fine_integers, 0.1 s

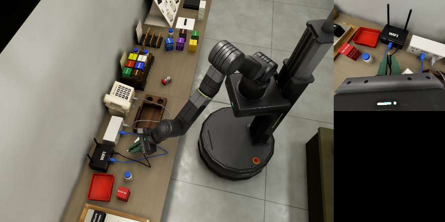R 725 323 119, 73 4 -68, 11 -99 6, 10. Base. Camera 627 832 1253, -6 -52 -85, -99 11 0
72451,32329,11901,28597,1969,12527,1048,0,0,0

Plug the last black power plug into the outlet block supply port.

72751,30716,11291,28296,-382,12200,0,17,0,-2
